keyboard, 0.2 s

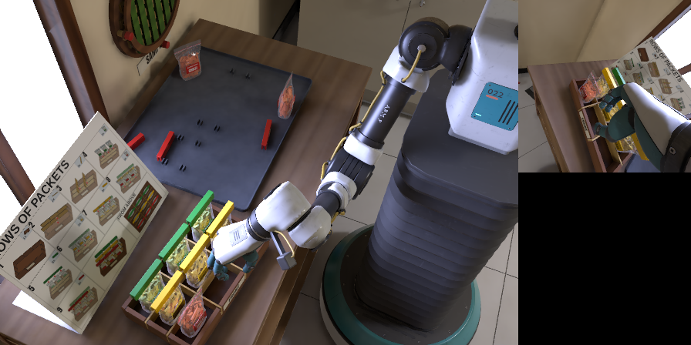R -45 1061 502, 1 100 -2, -98 1 -20, 30, tips 15 24 124, 24 69 125, 6 69 125, -10 40 66, -22 39 59. Base. Camera 2044, 0 82 58, 100 0 0

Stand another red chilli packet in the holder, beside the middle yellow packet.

> d25 w16 q8 x1
